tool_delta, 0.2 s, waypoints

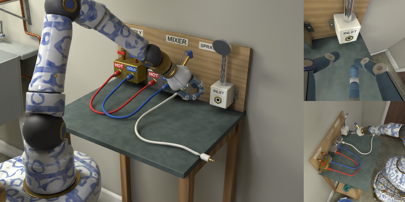R 159 637 1307, 66 68 32, 25 20 -95, 23, tips 0 -41 147, 7 4 147, -8 4 147. Base. Camera 763, 0 46 89, 100 1 0

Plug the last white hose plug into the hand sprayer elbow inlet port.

R513568519478510526499t500500500i500499500m501499500 B500500500
